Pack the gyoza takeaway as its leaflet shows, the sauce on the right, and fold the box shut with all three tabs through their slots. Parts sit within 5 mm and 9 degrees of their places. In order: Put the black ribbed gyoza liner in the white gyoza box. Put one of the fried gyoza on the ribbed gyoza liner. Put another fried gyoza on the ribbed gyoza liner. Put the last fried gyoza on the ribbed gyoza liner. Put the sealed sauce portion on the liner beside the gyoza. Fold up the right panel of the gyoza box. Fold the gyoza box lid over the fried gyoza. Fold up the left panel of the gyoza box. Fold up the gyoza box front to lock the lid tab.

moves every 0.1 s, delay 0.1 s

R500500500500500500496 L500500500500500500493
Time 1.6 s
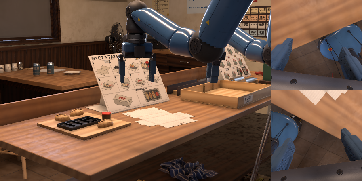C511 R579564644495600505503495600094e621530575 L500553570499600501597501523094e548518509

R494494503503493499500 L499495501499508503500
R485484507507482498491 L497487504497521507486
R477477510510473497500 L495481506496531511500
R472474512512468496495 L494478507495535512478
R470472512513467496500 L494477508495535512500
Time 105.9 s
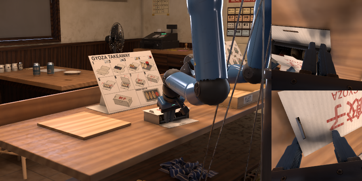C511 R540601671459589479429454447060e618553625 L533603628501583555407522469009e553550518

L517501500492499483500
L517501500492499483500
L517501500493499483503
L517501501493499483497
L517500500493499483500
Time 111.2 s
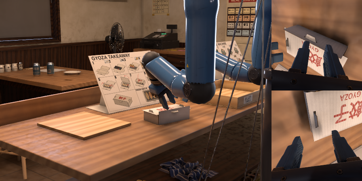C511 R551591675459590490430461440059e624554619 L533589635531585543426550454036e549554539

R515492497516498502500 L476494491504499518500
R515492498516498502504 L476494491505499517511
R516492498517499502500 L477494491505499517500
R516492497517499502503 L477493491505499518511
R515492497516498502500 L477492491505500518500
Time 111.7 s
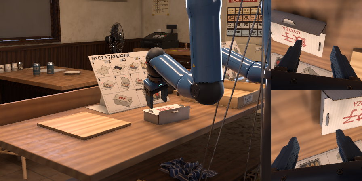C511 R560586674455588517432479429074e637552604 L520586630502586551414527456058e554552530

R515491498516498502503 L476492491504499517511
R515491498515499502500 L477492491504499517500
R513492498513499501500 L479493492504499515500
R508495498508499501500 L487496495503499509500
L496499498501500504500
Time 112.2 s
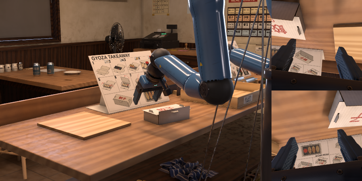C511 R568581672452578540435498424080e650546591 L507581625475578557410503457080e558550521

hold
R499501501
hold
hold
hold
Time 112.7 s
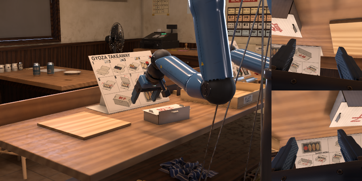C511 R568581672451577541435500424080e651546590 L506581624472576558410500457080e559550520

L501500499
hold
hold
hold
hold
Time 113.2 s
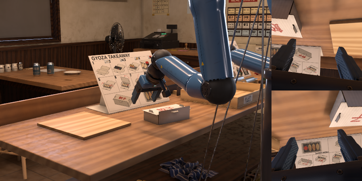C511 R568581672451577541435500424080e651546590 L506581624472576558410500457080e559550520

hold
hold
hold
hold
hold
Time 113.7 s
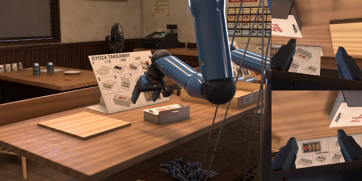C511 R568581672451577541435500424080e651546590 L506581624472576558410500457080e559550520

done
